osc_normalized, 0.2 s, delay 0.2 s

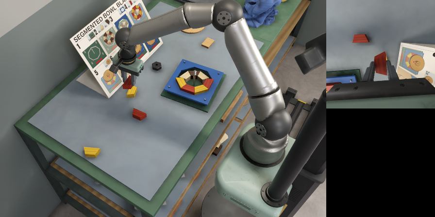R 611 45 131, 3 2 -100, 99 14 3, 29. Camera -18 739 1162, 34 -50 -80, -84 -55 -1

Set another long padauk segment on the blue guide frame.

[-0.177, -0.289, -0.007, 0.000, 0.000, 0.000, 0.68]
